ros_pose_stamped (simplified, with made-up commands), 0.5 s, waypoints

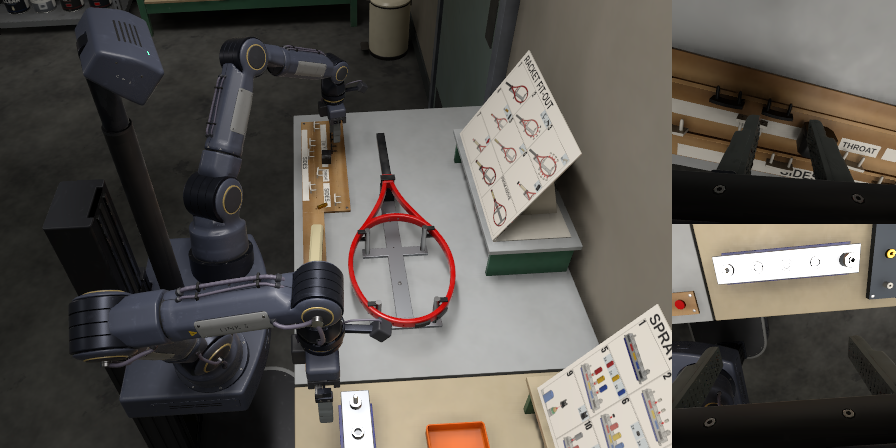R 307 -386 345, 0 0 -100, 0 -100 0, 110. L 369 606 69, 0 0 -100, 16 -99 0, 41. Base. Camera 322 -901 1231, 2 70 -72, 100 -5 -3
right_pose: {position: {x: 0.3069, y: -0.3860, z: 0.3455}, orientation: {x: -1.000, y: 0.000, z: 0.002, w: 0.000}}
right_gripper: {position: 0.1100}
left_pose: {position: {x: 0.3685, y: 0.6061, z: 0.0689}, orientation: {x: 0.997, y: 0.082, z: -0.002, w: 0.002}}
left_gripper: {position: 0.0409}
base: {forward: 0.0000, left: 0.0000, turn_left: 0.000}

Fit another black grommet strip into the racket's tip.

right_pose: {position: {x: 0.3068, y: -0.3856, z: 0.3457}, orientation: {x: -1.000, y: 0.000, z: 0.002, w: 0.000}}
left_pose: {position: {x: 0.3538, y: 0.6696, z: 0.0433}, orientation: {x: 1.000, y: 0.001, z: -0.002, w: 0.000}}
base: {forward: 0.0000, left: -0.0001, turn_left: 0.000}
